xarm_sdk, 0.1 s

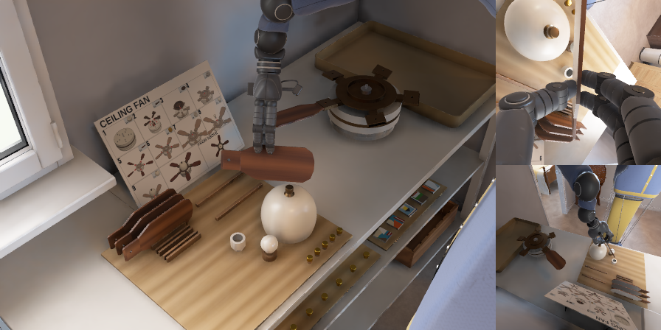R 736 -138 1074, -32 44 -84, -50 67 55, 0, tips 0 -11 175, 15 9 178, -15 9 177. Base. Camera -21 677 1996, 53 -53 -66, -72 -69 -3
arm.set_servo_cartesian([736.1, -137.7, 1073.9, 146.7, 0.4, -143.2])
arm.set_gripper_position(0)
arm.move_thumb(0.0, -11.1, 175.3)
arm.move_index(15.2, 9.1, 177.5)
arm.move_middle(-15.2, 9.4, 177.2)
base.move(0.0, 0.0, 0.0)

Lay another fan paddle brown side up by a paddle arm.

arm.set_servo_cartesian([717.9, -179.1, 1066.1, 141.1, 0.3, -151.8])
arm.move_thumb(0.0, 25.3, 151.2)
arm.move_index(15.2, -21.4, 160.8)
arm.move_middle(-15.2, -19.3, 161.6)
base.move(-0.1, 0.0, 0.0)
